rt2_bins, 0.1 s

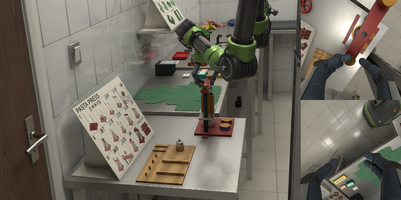R 61 -678 1110, 0 0 -100, 51 86 0, 64, tips 0 -41 145, 12 40 147, -12 40 147. L 283 -130 1014, 0 -1 -100, -91 -41 0, 28, tips 0 28 146, 12 -8 139, -12 -25 146. Base. Camera 38 1556 1522, 26 -91 -32, -96 -26 -7

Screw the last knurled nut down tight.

0 128 128 128 128 128 128 126 128 128 128 128 128 128 128 128 128 128 128 128 128 128 132 163 128 126 128 128 125 128 128 128 128 128 128 128
